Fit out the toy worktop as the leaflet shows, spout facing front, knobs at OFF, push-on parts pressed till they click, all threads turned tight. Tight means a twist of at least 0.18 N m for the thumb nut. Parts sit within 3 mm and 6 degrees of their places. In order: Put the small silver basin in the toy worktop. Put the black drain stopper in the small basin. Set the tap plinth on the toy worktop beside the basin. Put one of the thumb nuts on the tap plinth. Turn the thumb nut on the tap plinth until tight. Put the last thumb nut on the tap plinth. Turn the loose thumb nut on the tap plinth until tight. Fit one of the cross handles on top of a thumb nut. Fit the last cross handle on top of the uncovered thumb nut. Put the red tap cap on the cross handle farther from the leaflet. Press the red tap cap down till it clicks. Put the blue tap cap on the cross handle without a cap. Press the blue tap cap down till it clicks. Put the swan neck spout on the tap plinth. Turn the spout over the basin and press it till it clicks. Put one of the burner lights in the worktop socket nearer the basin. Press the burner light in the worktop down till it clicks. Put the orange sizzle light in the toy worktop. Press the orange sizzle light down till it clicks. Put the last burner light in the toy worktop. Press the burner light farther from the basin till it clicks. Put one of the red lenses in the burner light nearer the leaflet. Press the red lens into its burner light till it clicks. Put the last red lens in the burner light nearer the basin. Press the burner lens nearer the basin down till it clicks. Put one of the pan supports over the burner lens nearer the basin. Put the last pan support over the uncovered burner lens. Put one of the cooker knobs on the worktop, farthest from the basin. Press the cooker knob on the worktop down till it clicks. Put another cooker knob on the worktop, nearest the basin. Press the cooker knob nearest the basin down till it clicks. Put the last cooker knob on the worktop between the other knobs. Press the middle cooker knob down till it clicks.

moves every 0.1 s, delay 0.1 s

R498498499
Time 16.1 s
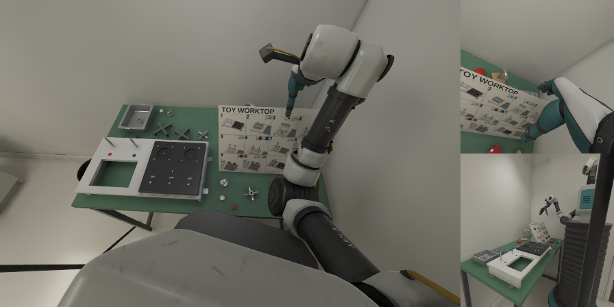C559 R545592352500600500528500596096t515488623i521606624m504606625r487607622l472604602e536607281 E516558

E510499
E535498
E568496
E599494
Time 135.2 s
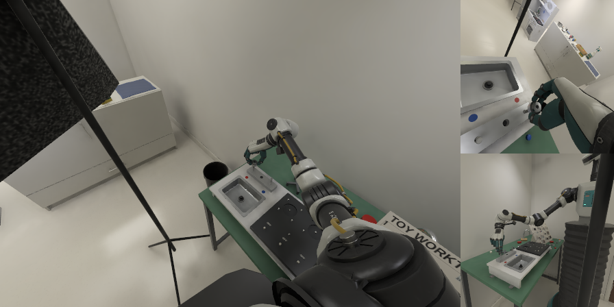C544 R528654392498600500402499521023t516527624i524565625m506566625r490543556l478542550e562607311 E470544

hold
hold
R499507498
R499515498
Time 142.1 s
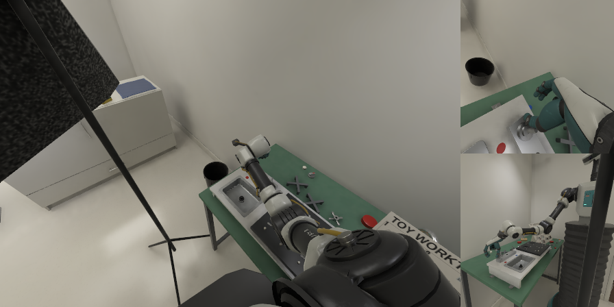C544 R533664403500600500528499596040t522524623i524579625m507579625r490540566l479539559e544622299 E470544

R498501480500482500500t489491500
R490499481501482501500t494488501
R483499486500482501500t498488501
R480499491500483500500t501489501
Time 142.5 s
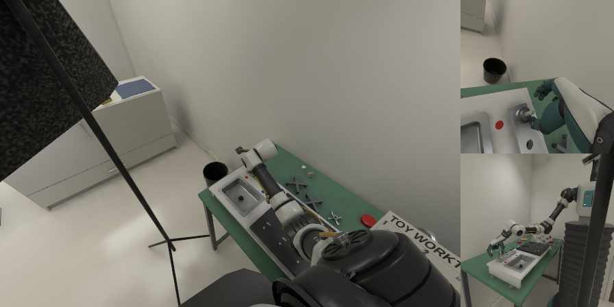C544 R530665397500600501504499600050t509515624i524579625m507579625r490540566l479539559e550624295 E470544

R479499498500483500500t503494501
R480499504500483500500t504498500
R483499509500482500500t504502500
R487498512500482500500t504506500
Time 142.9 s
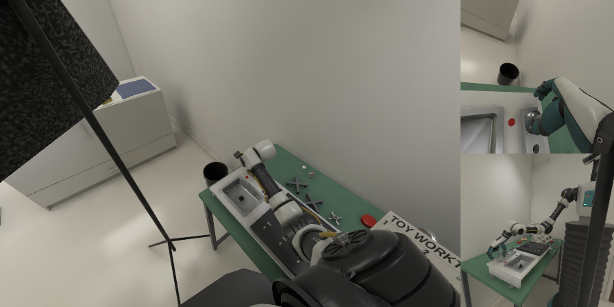C544 R523665398500600500481500598059t512506624i524579625m507579625r490540566l479539559e548623297 E470544

R493497513500483500500t504509500
R499497514500483500500t501512500
R506498511500483500500t497513500
R511498508501483500500t494510500
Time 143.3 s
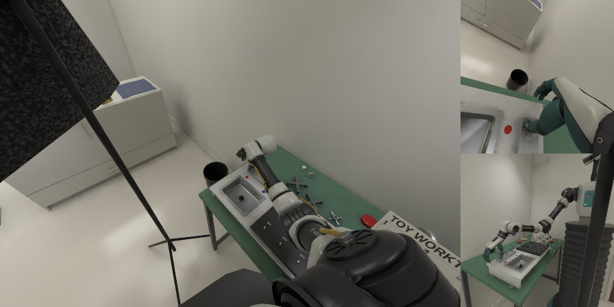C544 R522665403500600500459500591049t523515624i524579625m507579625r490540566l479539559e548619303 E470544

R515498500501482500500t491505500
R515498493500482500500t491499500
R512499485500482499500t493495500
R506499480500482499500t496492500
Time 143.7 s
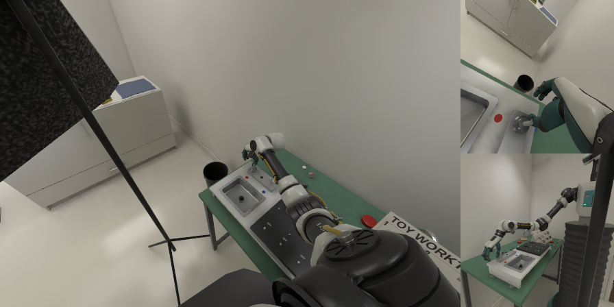C544 R526665401500600501439500579040t512524623i524579625m507579625r490540566l479539559e554616304 E470544

R499499477500482500500t499490500
R494499477499483500500t503490501
R488499481499483500500t506491501
R483499485499483500500t509495501
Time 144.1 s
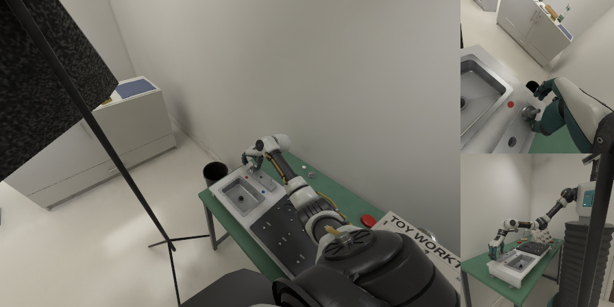C544 R524665394501600501422500562053t508511624i524579625m507579625r490540566l479539559e558616302 E470544

R480498491499483501500t509499501
R480499496499483500500t508503501
R483498503500483500500t505506500
R488499508500483500500t501507500
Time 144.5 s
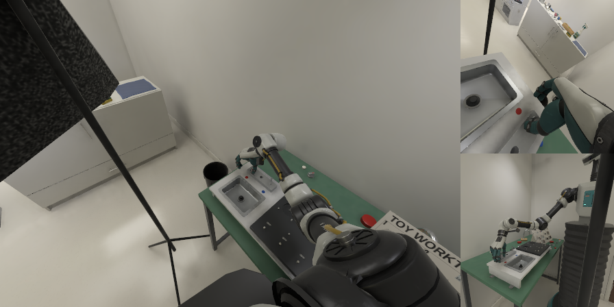C544 R517665393500600500410500543056t520508625i524579625m507579625r490540566l479539559e553615307 E470544

R495498511500483500500t498507500
R502498511500482500500t495505500
R509498509500482499500t492502500
R514498504500482499500t491498500
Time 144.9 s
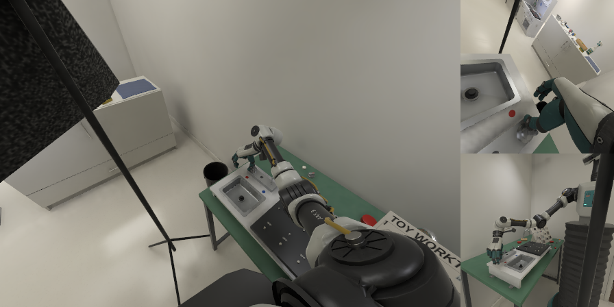C544 R517665397500600500402500521044t521521624i524579625m507579625r490540566l479539559e546607316 E470544

R518499497500483499500t491494500
R520499491500483500500t494491500
R523499486500487500500t497489500
R526499483t501488501
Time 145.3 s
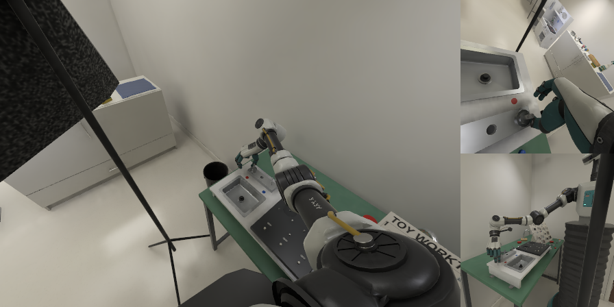C544 R523665395499600501400499499046t509518623i524579625m507579625r490540566l479539559e545601320 E470544

R522499485t504491501
R512497491t504498501
Rt503502500
Rt503504500
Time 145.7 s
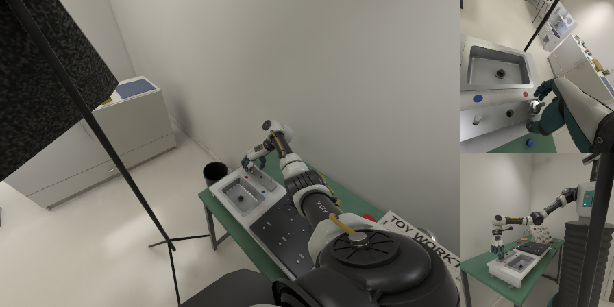C544 R528665392500600500400500497053t513511624i524579625m507579625r490540566l479539559e550604318 E470544

hold
hold
hold
R500498497
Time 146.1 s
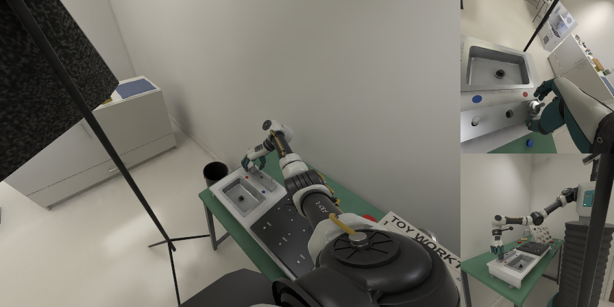C544 R528665392500600500400500498051t515514624i524579625m507579625r490540566l479539559e550603318 E470544

hold
R500498497
hold
R500498498
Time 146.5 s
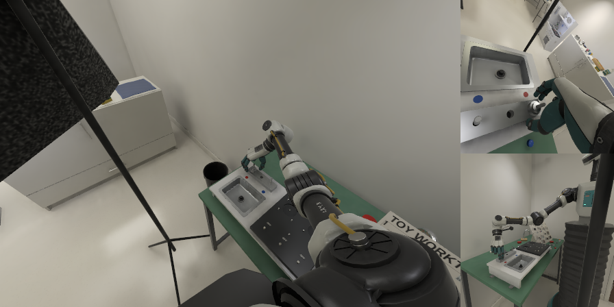C544 R528665392500600500400500498050t515514624i524579625m507579625r490540566l479539559e551604317 E470544

hold
Rt500505500i500495500m500496500
hold
Ri500495500m500496500
Rt500504500i500495500m500496500
Rt500504500i500496500m500496500
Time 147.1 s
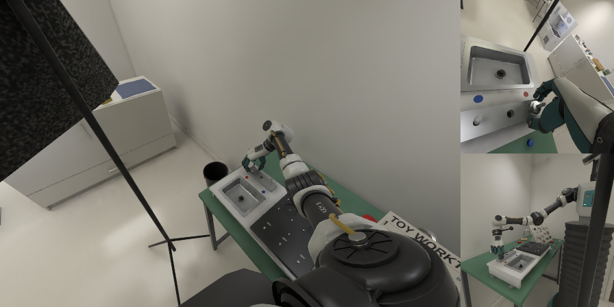C544 R528665392500600500400500498041t515519624i524574625m507575625r490540566l479539559e551604318 E470544

Rt500504500i500496500m500496500
Rt500504500i500496500m500496500
Rt500504500i500496500m500496500
Rt500504500i500496500m500496500
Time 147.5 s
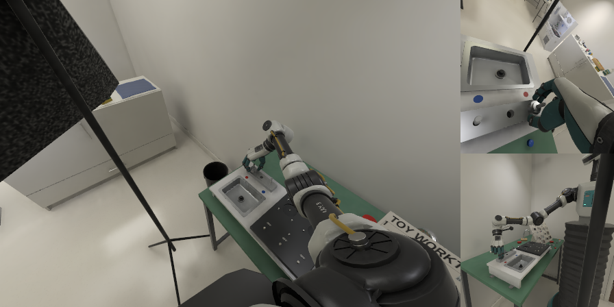C544 R528665392500600500400500498031t515523624i524569625m507570625r490540566l479539559e551604318 E470544

Rt500504500i500496500m500496500
Rt499504500i500496500m500498500
Rt499500500i500495500m500501500
Rt500510498i499496499m499496499r500500499
Rt502523493i498491497m499489496r500500497l500501498
Rt502526491i498489496m499488496l501500497
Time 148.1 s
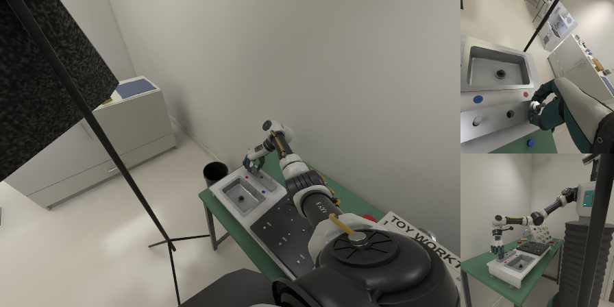C544 R528665392500600500400500498024t515527625i524565626m506567625r490540566l479539559e551604318 E470544

Rt502525491i499488496m500488496r500500497l501500497
R500498498500504500500r500500497l501501498
R500498499500515500500i498488496m500487495l500500498
R499498498500526500500r500500497l500500498
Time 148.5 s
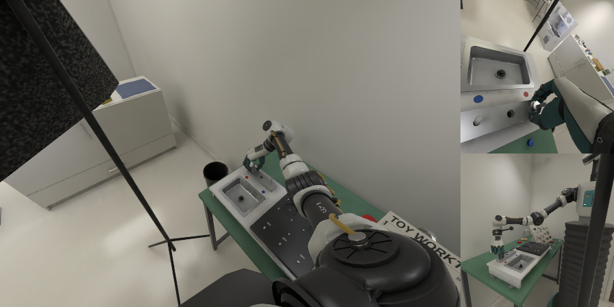C544 R528665392500600500400500501022t516529624i524564625m507567625r490540562l479540556e553606315 E470544

R499498498501532500500t502525491i498487496r500500497l500500498
R500498498501533500500t502527490i498486496m499486495l500501498
R500498498500533500500t503528489i498486495m499485494r500501497l500501498
R500498499500534500500t504531487i497484494m499483493l500501498
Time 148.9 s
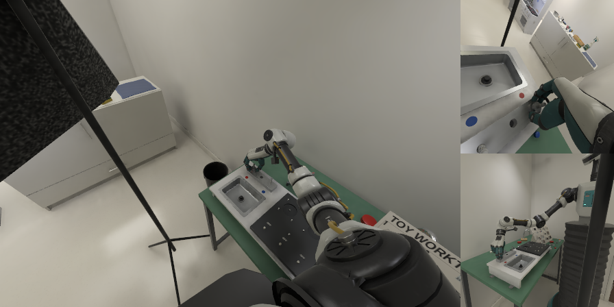C544 R528665392500600500409500541022t515529624i524564625m506567625r491540559l479540553e562613304 E470544

R500498499500534500500t504533486i497483493m499482492
R500498499500533500500i497483494r499501499l500501499
R500498499500533500500
R500498499500534500500r499501499
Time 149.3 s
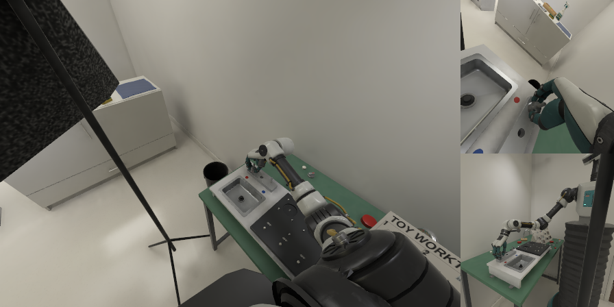C544 R528665392500600500435500576021t515529624i524564625m506567625r490541557l478541551e563619296 E470544

R501498499500534500500
R501498499500534499500
R501498498500533499500
R501497498500533499500
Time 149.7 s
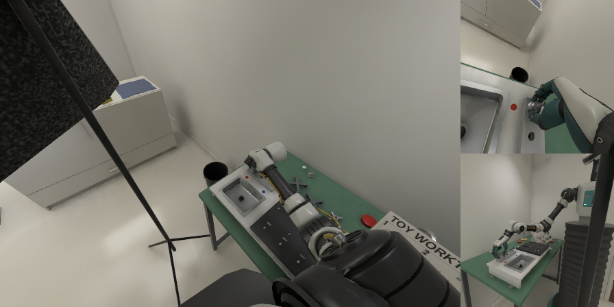C544 R528665392500600500475500597021t516529624i524564625m506567625r490542556l478541551e556624291 E470544

R501498498500533500500
R502498498499534499500
R502498498499534499500
R502498498499534499500
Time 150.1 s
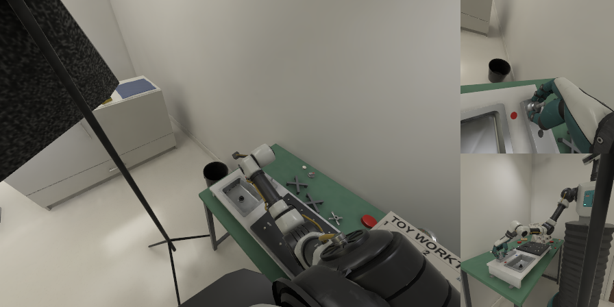C544 R528665392499600500519500598022t516529624i524565625m506567625r490542556l478541551e545627291 E470544

R502498498500534499500
R502498497500534499500
R502498497499534500500
R502498497499533500500
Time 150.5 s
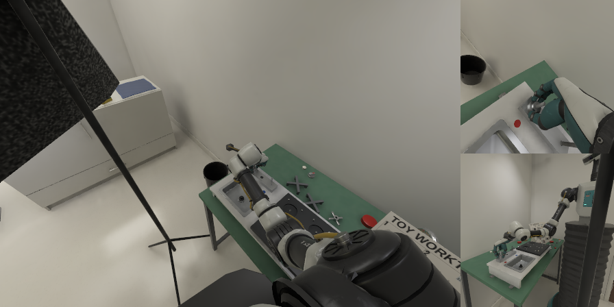C544 R528665392500600501560499580022t516529624i524565625m506566625r490542556l478541551e535626294 E470544

R502498497499534499500
R502498496499534499500
R502498496498535500500
R503498496498532500500
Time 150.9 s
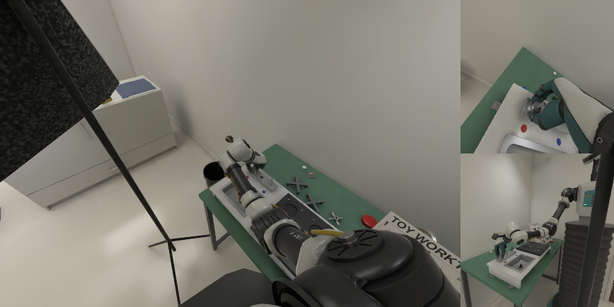C544 R528665392500600502588499547021t514529624i524564625m506567625r490542556l478541551e526620302 E470544

R503497495499525500500
R502497494499517499500
R500497497500494500500t509534486r500501499
hold
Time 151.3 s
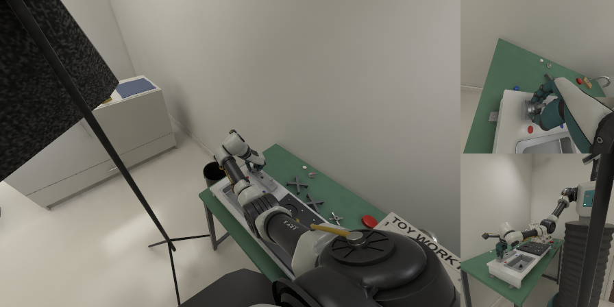C544 R528665392500600502598500521021t510529624i524562625m507567625r490542556l478541551e522616305 E470544

Rt511533486m499481492
hold
hold
R501497497498498500500t505520494i498491497m499490496
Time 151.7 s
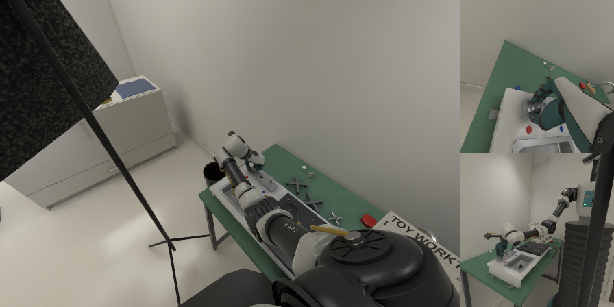C544 R528665393500600502595500531021t513529624i524563625m508567625r490543556l478541551e523618304 E470544

R502497496497495500500t500502500i500499500m499499500
R502497496497494499500t500498500i500502500m499502500
R502498496498491499500t499497500i500504500m500504500
R501498497499477500500t499493499i499508500m500508500r500499502l500499502
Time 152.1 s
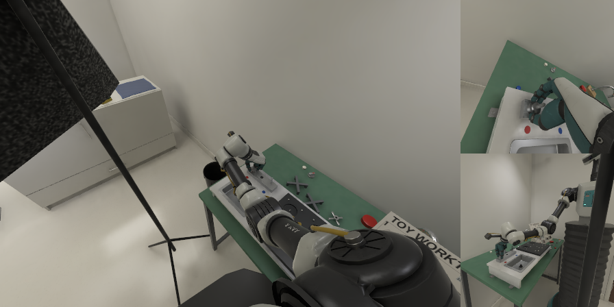C544 R528665392500600500593500537026t514525625i525565625m507568625r490543556l478541551e524619303 E470544

R501499497499460501500t500494499i499508500m500505500r500499504l500499503
R500499498499450501500m499501500r500497504l500499503
R500498498500451500500t501500500i500502500r500499505l501499506
R499498499501467500500
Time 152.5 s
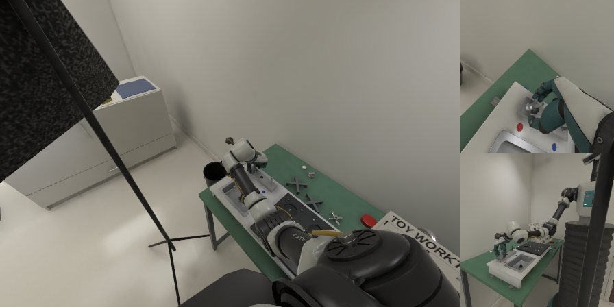C544 R529665392500600498562501578039t514519624i524573625m506573625r490540560l478540554e536626295 E470544

Rt501502501i500499500r500500503l501499504
Rr500500502
Rr500500502
Rr500500502l500500501
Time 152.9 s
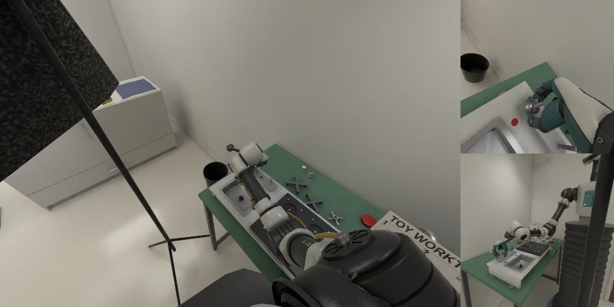C544 R528665392500600499545500589036t515521625i524572625m506572625r490540564l479539559e539626293 E470544

Rr500500502
hold
R499499499
R499499500
hold
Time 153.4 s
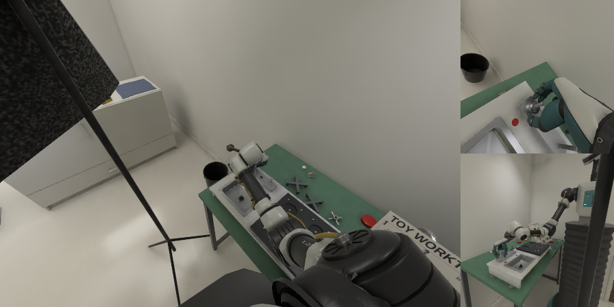C544 R528665392500600499546501589036t515521625i524572625m506572625r490540566l479539560e539626293 E470544

hold
hold
Rt500506500i500495500m500495500
hold
Rt500506500i500495500m500495500
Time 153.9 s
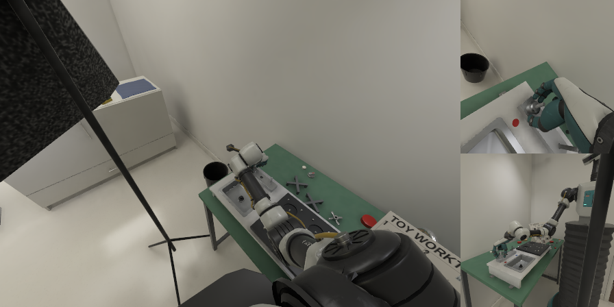C544 R528666393500600499546501589031t515524625i524570626m506570625r490540566l479539560e539626293 E470544

Rt500501500i500495500m500495500
Ri500499500m500495500
Rt502519494i499491497m500492497r500500499l500500499
Rt504537485i498483494m499485493r500500497l501500497
Rt505544479i497480492m499482490
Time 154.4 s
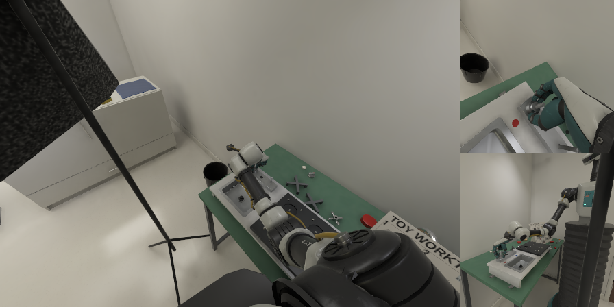C544 R528666392500600499546501589023t515527624i524566625m506565625r490540565l479539559e539626293 E470544

Rt505542480r500500497
R500498499500502500500t505542479i496479492m500481491r500500497l501500497
R500498499500506500500t506543479i497478492
R500498499500513500500t506543478m501480491r500500497
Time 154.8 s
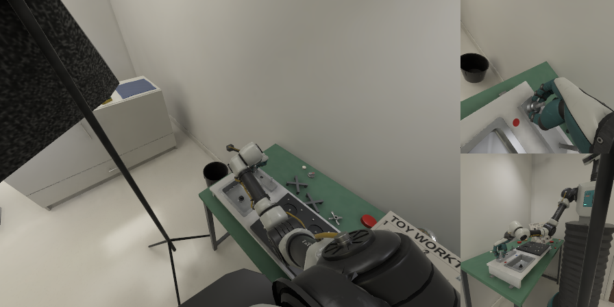C544 R528666392500600499548501588022t514529624i524565625m504565625r490540561l479539555e538626294 E470544

R500498499500519500500t507546475i496476491m501478489r500501497l500500498
R500498499500522500500l500500498
R500498499500523500500t509546474r500501498l500501498
R499498499500523500500t509543478i497479492m495479490r500501498
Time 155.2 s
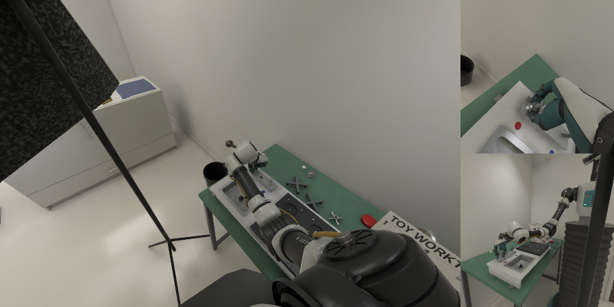C544 R528666392500600499570501572022t511528624i523564625m511565625r490541558l479540553e532624297 E470544

R499498499499523499500i498480492l500501499
R499498499499523499500t513537483i498484494m494482491l500501499
R500498498500523500500t516541480i497482493m495479490r499501499
R500497498500523500500t518544476i496480492m496477488l500501499
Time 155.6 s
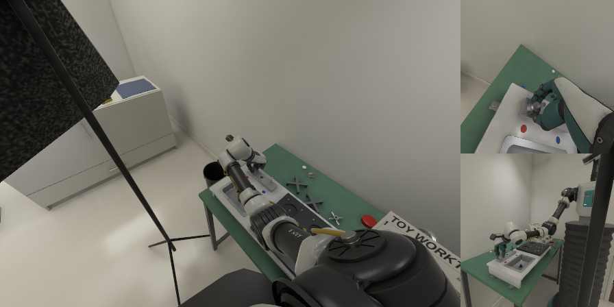C544 R528666392500600499588500547019t505530623i525563625m507565625r490542557l479541552e526620302 E470544

R501497498500523500500t520545475i496479491m498477488r499501499
R499498499500494500500t522545475m495476488r500501499
Rt523545474i495479491m493475487
Rt524545474
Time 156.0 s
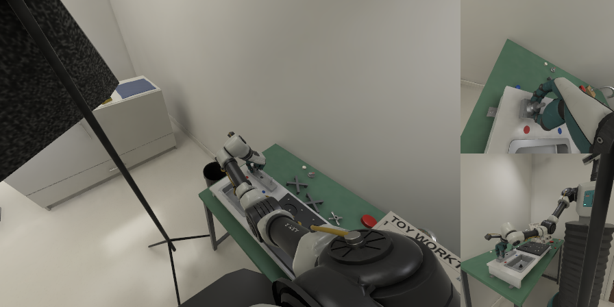C544 R529666392500600499590500544019t507530623i526563625m511565624r490543556l478542551e525620303 E470544

R499498500
Rt522546473i494478490m498478488
Rt515530488i496486495m499486494
R499497501t502505499i499497499m503499500
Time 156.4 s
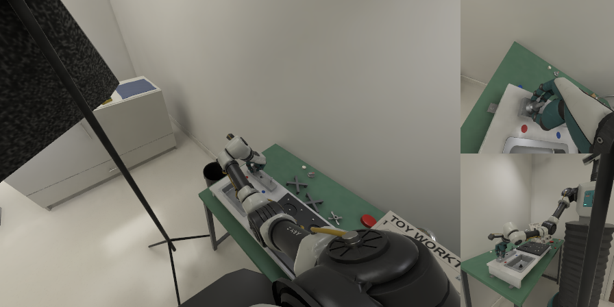C544 R528666392500600499589500545015t508531623i525565625m501558622r490543556l478542551e525620303 E470544

Rt499497500i501500500m506507503
Rt499495500i500502500m504508502
Rt500490500i500506500m502512501r500499501l500499501
Rt505480500i499518500m501522500r500499502
